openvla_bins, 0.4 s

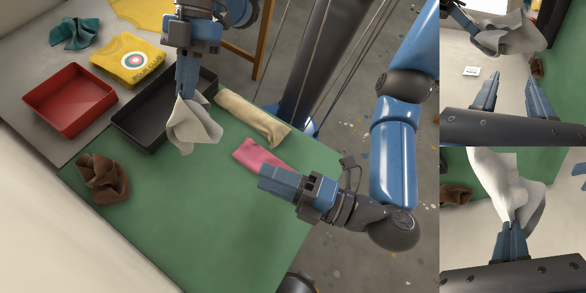R -64 -104 472, -16 91 39, 88 32 -37, 3. L 89 60 491, -88 -34 33, 10 54 84, 43. Base. Camera 1503, 1 -47 -88

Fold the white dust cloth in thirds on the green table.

128 128 128 128 128 128 11 125 123 130 125 119 126 117 128 128 128
